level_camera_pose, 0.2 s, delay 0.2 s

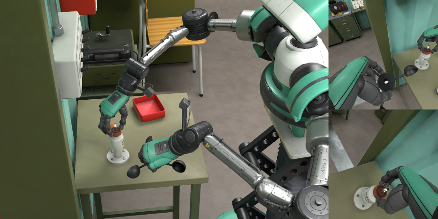R -168 1050 1234, 1 100 1, -81 1 -59, 28, tips 14 25 124, 24 69 125, 7 68 124, -10 41 58, -21 40 53. L -30 968 1002, -4 91 42, 99 -1 13, 26, tips 15 -20 124, 16 -75 125, 6 -45 62, -10 -44 56, -22 -43 50. Base. Camera 1176, 0 62 79, 100 0 0
R458762559501600501419501441028t500500500i500500500m500500500r500500500l500500500 L493742500496591542599499513026t500500500i500500500m500500500r500500500l500500500 B500500500

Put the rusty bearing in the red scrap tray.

R458754559500600501419501441013t504528491i498486496m499487495r499501499l500501498 L493742500496591542599499513010t502469491i503530491m500499501r500501500l501501501
